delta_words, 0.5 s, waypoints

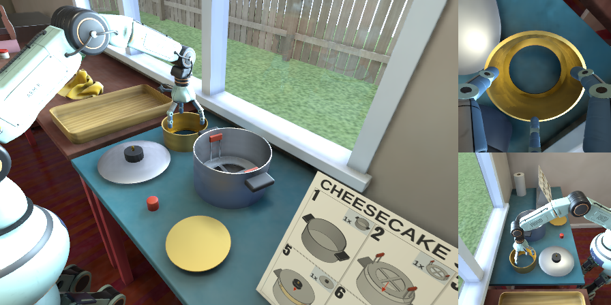R -149 545 960, 0 100 0, 66 0 75, 128, tips 0 -72 147, 63 36 147, -62 36 147. Base. Camera 646, 3 59 81, 100 -6 0

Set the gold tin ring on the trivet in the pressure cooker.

R down 39 tipaway 0 open 1t500500500i500500500m500500500 B500500500
